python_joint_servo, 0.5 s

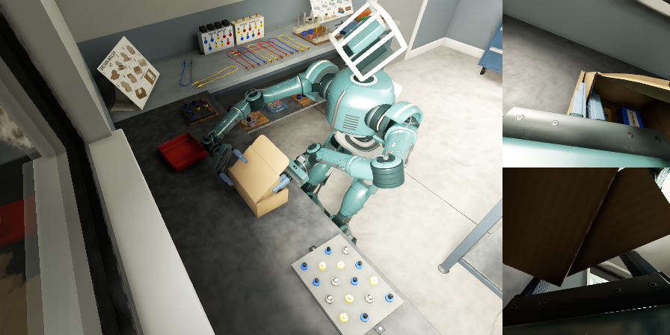R joints 79 24 -93 42 -3 76 -50, 601 -60 997, -9 99 -9, -63 1 77, 105. L joints 105 30 -119 124 -163 84 -60, 533 99 1004, 95 2 -32, 5 -99 10, 4. Torso joints 361. Base. Camera 928 658 1831, -33 -61 -72, -84 53 -6
right.servo_j([1.384, 0.425, -1.628, 0.736, -0.056, 1.333, -0.881])
right.gripper.move(0.105)
left.servo_j([1.828, 0.521, -2.075, 2.165, -2.847, 1.470, -1.040])
left.gripper.move(0.004)
torso.move(0.361)
base.move(0.000, 0.000, 0.000)

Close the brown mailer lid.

right.servo_j([1.376, 0.432, -1.617, 0.756, -0.079, 1.310, -0.957])
right.gripper.move(0.089)
left.servo_j([1.992, 0.767, -2.005, 2.360, -2.524, 1.273, -1.274])
left.gripper.move(0.022)
